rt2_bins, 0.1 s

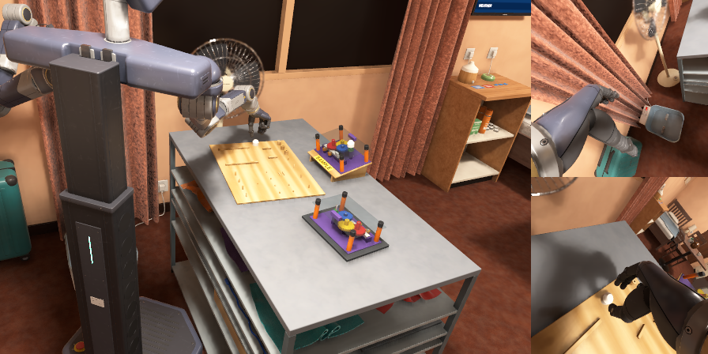R 717 -216 68, -1 0 -100, 89 -46 -1, 38, tips 15 20 124, 23 73 126, 7 73 126, -10 40 66, -21 39 59. L 368 496 324, 0 0 -100, -100 0 0, 96, tips 15 12 123, 21 -106 124, 4 -106 125, -13 -107 122, -28 -104 102. Base. Camera -1013 -669 924, 84 19 -52, 28 -96 10

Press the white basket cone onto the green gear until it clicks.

0 128 128 128 128 128 128 155 128 128 128 128 128 128 128 128 128 128 128 128 128 128 128 128 128 128 128 128 128 0 128 128 128 128 128 128 128 128 128 128 128 128 128 128 128 128 128 128
